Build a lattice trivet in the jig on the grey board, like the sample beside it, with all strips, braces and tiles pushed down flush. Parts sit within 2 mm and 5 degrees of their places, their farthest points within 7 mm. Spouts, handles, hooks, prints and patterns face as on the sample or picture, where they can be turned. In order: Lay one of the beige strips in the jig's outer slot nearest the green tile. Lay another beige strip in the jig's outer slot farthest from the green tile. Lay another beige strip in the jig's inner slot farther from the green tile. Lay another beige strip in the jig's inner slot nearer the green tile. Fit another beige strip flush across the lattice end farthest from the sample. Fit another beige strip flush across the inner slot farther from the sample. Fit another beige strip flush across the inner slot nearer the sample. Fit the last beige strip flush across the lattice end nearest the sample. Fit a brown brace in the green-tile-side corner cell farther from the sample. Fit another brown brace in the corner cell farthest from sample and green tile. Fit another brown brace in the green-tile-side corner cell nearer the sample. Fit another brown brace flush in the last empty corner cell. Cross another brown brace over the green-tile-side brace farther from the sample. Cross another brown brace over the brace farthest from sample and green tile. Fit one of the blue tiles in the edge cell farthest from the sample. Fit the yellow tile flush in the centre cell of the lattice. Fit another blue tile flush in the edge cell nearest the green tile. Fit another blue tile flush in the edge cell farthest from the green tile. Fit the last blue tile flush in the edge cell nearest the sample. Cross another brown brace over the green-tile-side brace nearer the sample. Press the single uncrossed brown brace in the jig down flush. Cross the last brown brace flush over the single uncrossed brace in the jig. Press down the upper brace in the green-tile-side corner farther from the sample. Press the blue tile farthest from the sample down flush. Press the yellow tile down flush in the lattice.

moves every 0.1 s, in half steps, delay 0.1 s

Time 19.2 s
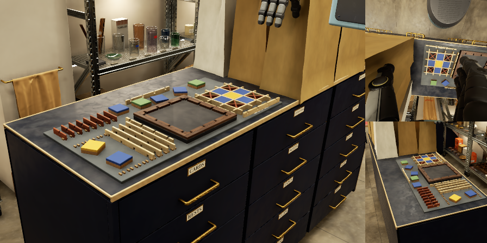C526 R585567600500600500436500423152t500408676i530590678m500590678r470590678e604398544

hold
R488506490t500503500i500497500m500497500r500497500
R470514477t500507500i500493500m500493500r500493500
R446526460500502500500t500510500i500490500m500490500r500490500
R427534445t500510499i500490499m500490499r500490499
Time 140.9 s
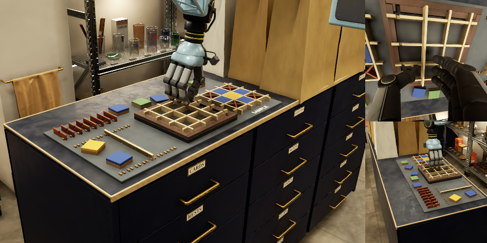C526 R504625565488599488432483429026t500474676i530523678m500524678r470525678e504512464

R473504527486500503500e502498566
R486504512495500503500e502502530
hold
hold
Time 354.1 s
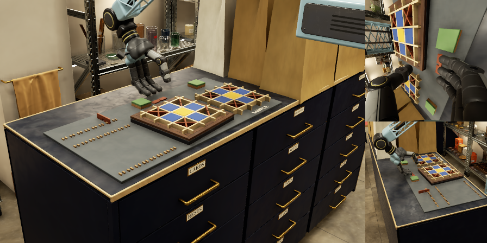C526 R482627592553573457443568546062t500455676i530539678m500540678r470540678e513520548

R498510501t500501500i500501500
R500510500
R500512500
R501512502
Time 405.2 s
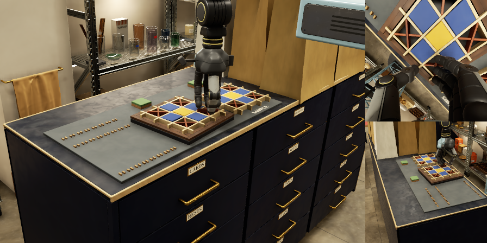C526 R524626546501600493489507599035t500470676i530528678m500528678r470528678e533441549

R500512500
R500514500
R500516500
R500518500m500501501
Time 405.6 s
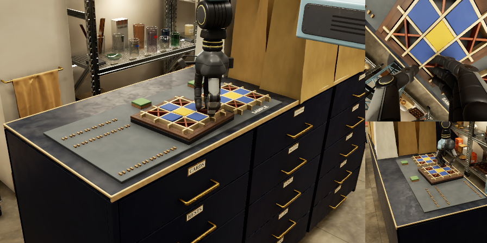C526 R524627546500600493489507599034t500470676i530527678m500528678r470527678e532443550

R500518500r500501501
R500518500i500502501r500502501
R502522499
R501522497497500499500
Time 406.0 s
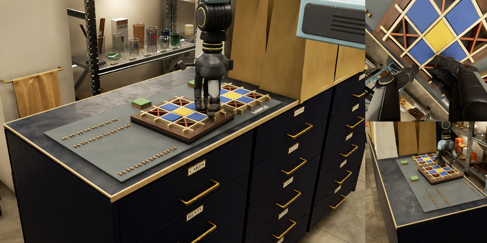C526 R524628546500600494489506599033t500470676i530526677m500526677r470526677e532444550

Ri500504502m500504502r500504502
Ri500505502r500505503
Ri500506503m500505503r500506503
hold
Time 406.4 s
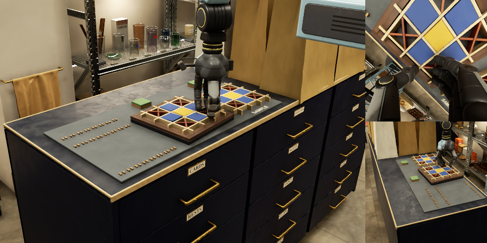C526 R524628546500600495489505599033t500470676i530525677m500526677r470526677e531444549

Ri500507503m500506503r500507503
R501518497i500507503m500506503r500507503
R501500497i500507503m500506503
R495478498i500507503m500506503r500507503
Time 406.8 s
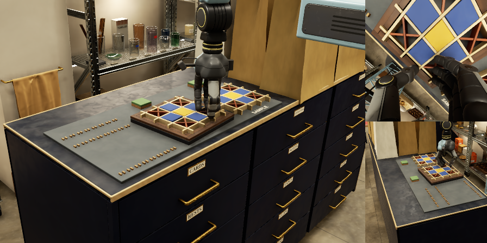C526 R524628546500600495489505599034t500470676i530527678m500527678r470527678e531444549

R470466498
R441462494i500499499m500499499r500499499
R420478489i500496498m500497498r500496498
R411492489i500496498m500497498r500496498
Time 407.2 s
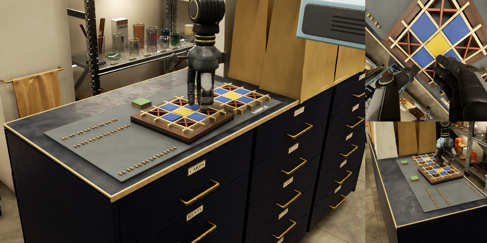C526 R517622545501600493489507599038t500470676i530531680m500531680r470531679e530439543

R410500490m500498499
R410498492
R414500490r500499500
R418500488
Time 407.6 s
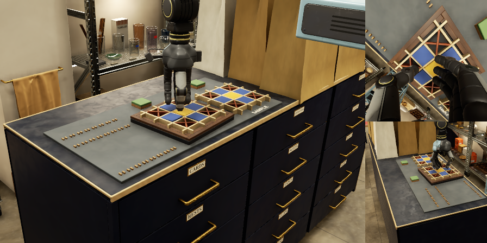C526 R496622543501600493489507599035t500470676i530529678m500528678r470529678e519441527

R433500492
R448500495e477512464
R472500498
hold
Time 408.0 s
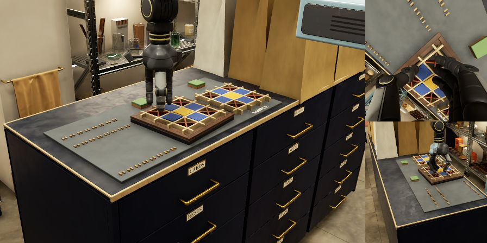C526 R485622541501600493489507599035t500470676i530529678m500528678r470528678e513444519

hold
hold
hold
R502508499
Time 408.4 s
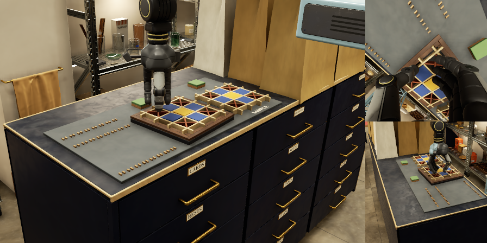C526 R485622542501600493489507599035t500470676i530529678m500528678r470528678e514444519

R503514501
R503518501
R501516502
R500512500
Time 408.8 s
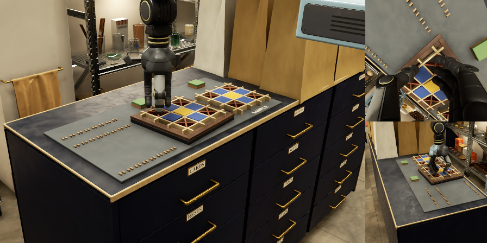C526 R485625542501600493489507599035t500470676i530529678m500528678r470528678e513446521

R500508500
R500506500
R502504499
R502504499
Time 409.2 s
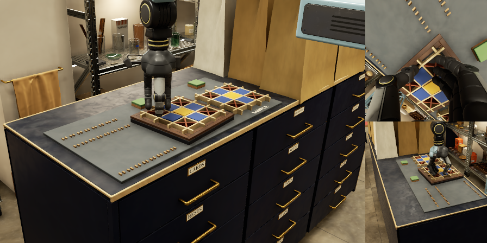C526 R485626542501600493489507599035t500470676i530529678m500528678r470528678e512447521

R502504499
R500506500
R500506500
R500506500
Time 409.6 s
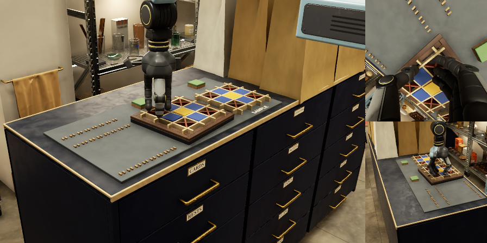C526 R485627542501600493489507599035t500470676i530528678m500528678r470528678e512448522

R500506500
R500508500
R500512500
R500516500
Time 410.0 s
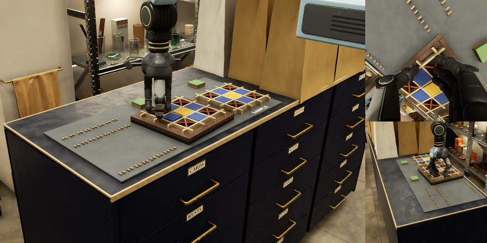C526 R485628542501600494489506599035t500470676i530528678m500528678r470528678e512449522

R499516498
R501518497i500501501
R501522497m500502501r500502501
Ri500502502r500503502
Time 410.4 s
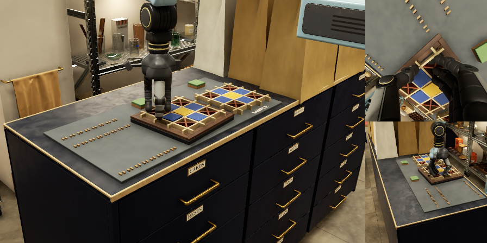C526 R485629542500600495489505599033t500470676i530526677m500526677r470526677e511450521

Ri500503502r500504502
Ri500504502m500504502
Ri500505503m500505503r500505503
Rr500506503
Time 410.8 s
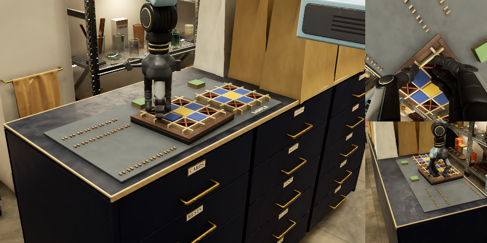C526 R485629542500600495489505599033t500470676i530526677m500526677r470526677e511449521

Ri500506503m500506503r500506503
R500518496t500498500i500507503m500507503r500508503
R501500497t500495500i500512502m500512502r500512503
R502478499495502498500t500492500i500516502m500516502r500517502
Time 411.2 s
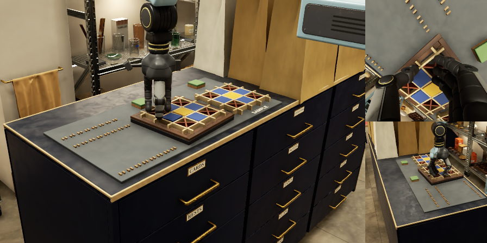C526 R485628541501600495489505599038t500468676i530529679m500530679r470529679e511449520

R505458513496520500500t500489500i500520500m500519500r500520500
R509446527498542501500t500488500i500511499m500511499r500513499
R514454540503556501500t500488500i500507499m500507499
R516468548502560499500t500488500i500505499m500505499r500505499
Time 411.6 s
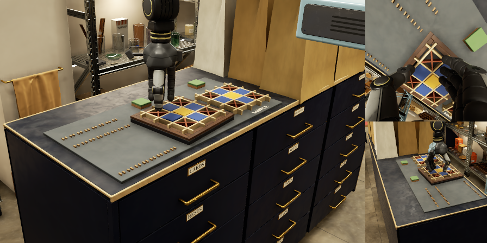C526 R487619546499600495514506599067t500456676i530547679m500547679r470548679e515442520

R516478554502560499500t500488500i500507499m500507499r500506499
R518482558502560499500t500487500i500509500m500510500r500509500
R520486557504562498500t500487500i500511500m500511500r500510500
R517486556504562498500t500487500i500512500m500512500r500511500
